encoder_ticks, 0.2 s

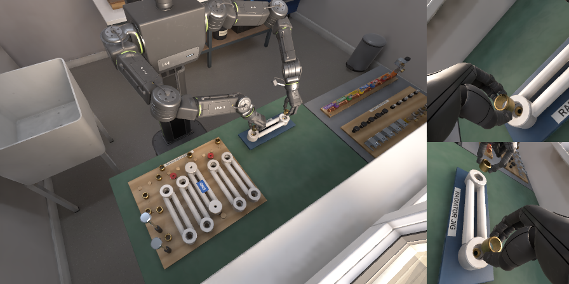R joints 80 -1 -104 79 59 -43 39, 485 185 877, 0 -1 -100, 56 83 0, 19, tips 13 22 105, 20 54 105, 6 52 105, -8 35 48, -18 35 43. L joints 61 81 -84 105 62 -35 27, 491 385 876, 0 -1 -100, -99 17 0, 18, tips 13 -21 105, 20 -52 106, 6 -51 105, -8 -35 47, -18 -35 43. Torso joints 738. Base. Camera 854 -307 1642, -45 31 -84, 54 84 2
2958,2036,862,2942,2725,1561,2488,19,13,22,105,20,54,105,6,52,105,-8,35,48,-18,35,43,2742,2965,1091,3244,2757,1655,2360,18,13,-21,105,20,-52,106,6,-51,105,-8,-35,47,-18,-35,43,738,0,0,2048

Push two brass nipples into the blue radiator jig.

2958,2040,862,2945,2725,1561,2487,4,15,37,101,18,46,103,5,46,102,-8,35,48,-18,35,43,2743,2963,1093,3247,2754,1651,2364,4,15,-38,100,18,-42,102,5,-46,103,-8,-35,48,-18,-35,43,738,0,0,2048
